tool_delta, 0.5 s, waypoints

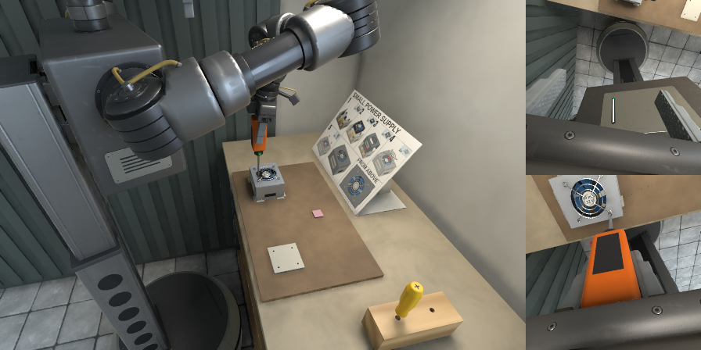R -14 445 759, -17 98 -3, 21 0 -98, 42. L -176 110 785, 0 100 0, 20 0 -98, 110. Base. Camera 703, 0 62 79, 100 -1 0

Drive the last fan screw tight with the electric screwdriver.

R499500502500500500488 L500499500 B500500500
